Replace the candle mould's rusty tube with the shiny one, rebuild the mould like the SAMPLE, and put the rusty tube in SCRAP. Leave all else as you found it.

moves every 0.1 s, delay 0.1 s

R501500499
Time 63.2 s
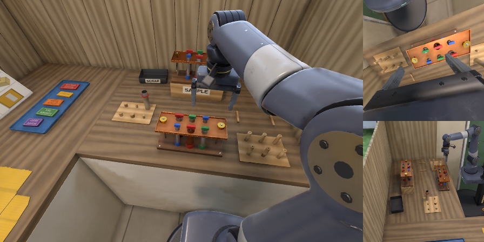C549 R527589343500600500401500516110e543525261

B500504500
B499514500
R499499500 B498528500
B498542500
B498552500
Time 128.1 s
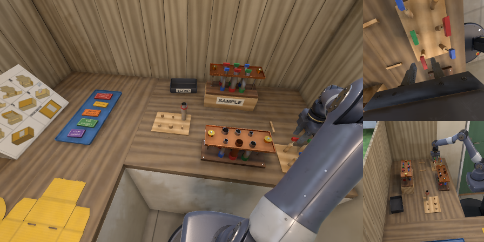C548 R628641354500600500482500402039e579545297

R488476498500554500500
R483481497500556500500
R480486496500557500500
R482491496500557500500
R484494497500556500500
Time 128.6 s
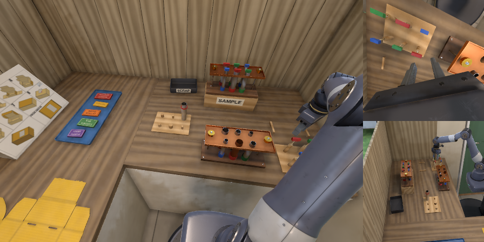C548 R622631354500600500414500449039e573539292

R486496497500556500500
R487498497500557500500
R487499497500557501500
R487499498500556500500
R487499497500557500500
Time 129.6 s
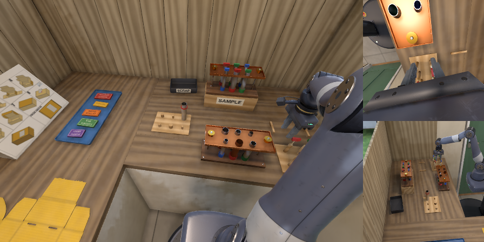C548 R607628351500600500500500600039e564534287

R486500497500557500500
R487501498500556500500
R486502497500556500500
R480505496501553500500
R474509495501548500500
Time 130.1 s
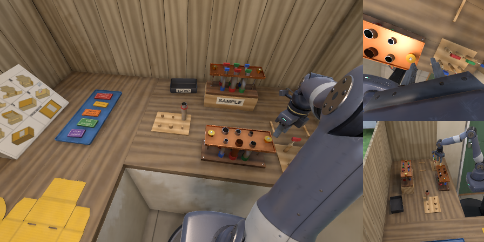C548 R599629350500600500592500540039e561532285

R479513496500538500500
R489515498500526500500
R497516499500514501500
R499514499
R500508499500500500500
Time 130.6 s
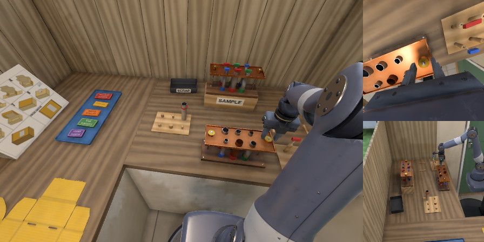C548 R590636348500600500598500480039e558532285

hold
R500500500
hold
R500500499500500500481
hold
hold
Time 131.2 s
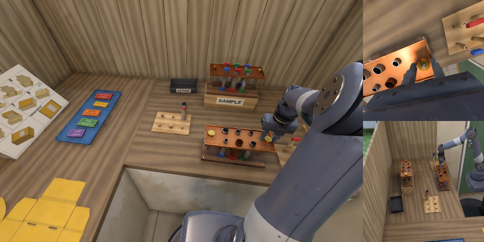C548 R590639348500600500598500479036e559532286

hold
R500499500500497500500
R500499500500482500500
R500499500500465500500
R500499500500452500500
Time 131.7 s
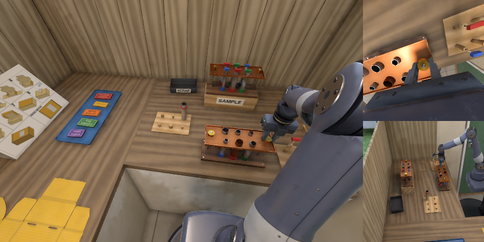C548 R590639348500600500599500490029e559532286

R500499500500445500500
R500499500500444500500
R500499500500443500500
R500499500500442500500
R500499500500443500500
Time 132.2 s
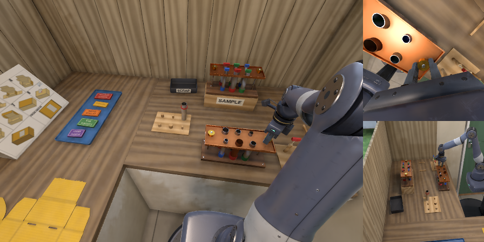C548 R590639348500600500571500570029e559532286

R500499500500443500500
R500499500500443500500
R500499500500443500500
R500499500500443500500
R500499500500442500500
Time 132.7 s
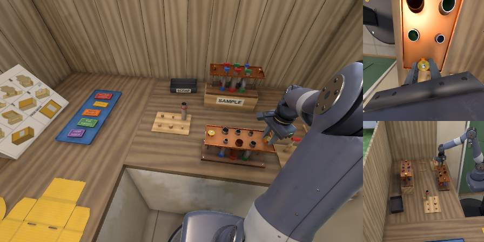C548 R590639348500600500472500596029e559532286

R500499500500443500500
R500499500500442500500
R500499500500442500500
R500499500500443500500
R500499500500444500500
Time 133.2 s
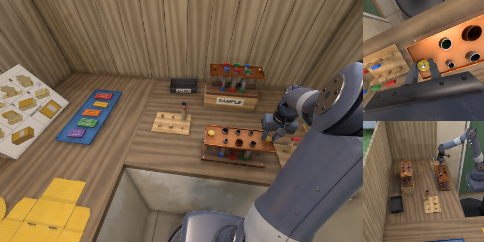C548 R590638348500600500401500510029e559532286

R500499500500443500500
R500499500500443500500
R500499500500443500500
R500499500500443500500
R500499500500444500500
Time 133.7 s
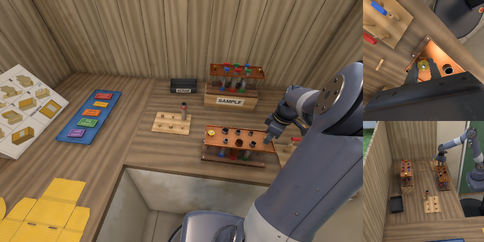C548 R590638348500600500435500424029e559532286

R500499500500442500500
R500499500500442500500
R500499500500445500500
R500499500500451500500
R500499500500459500500
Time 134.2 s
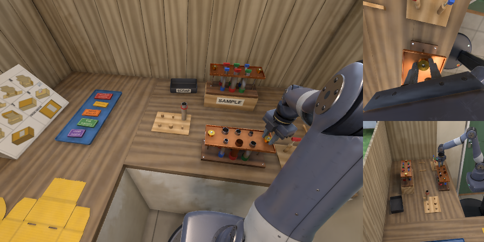C548 R590638348500600500543500410029e559532286

R500499500500476500500
R500499500500491500500
hold
hold
R500499500500501500514
